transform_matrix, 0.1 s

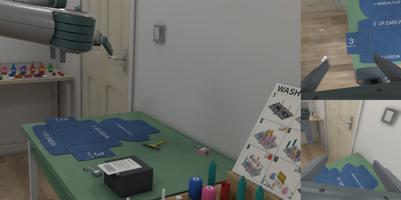R 641 -59 1131, 60 66 -44, 75 -67 2, 128. L 593 249 1064, 0 0 -100, 0 -100 0, 128. Base. Camera 36 -1428 1298, 53 82 -24, 84 -53 4
right matrix: 0.282 0.746 0.603 0.641 0.343 -0.665 0.663 -0.059 0.896 0.019 -0.444 1.131; gripper: 0.128
left matrix: 1.000 0.001 -0.002 0.593 0.001 -1.000 0.000 0.249 -0.002 0.000 -1.000 1.064; gripper: 0.128
base: 0.000 0.000 0.000

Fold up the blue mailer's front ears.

right matrix: 0.643 0.558 0.526 0.616 0.283 -0.810 0.513 -0.088 0.712 -0.181 -0.678 1.071
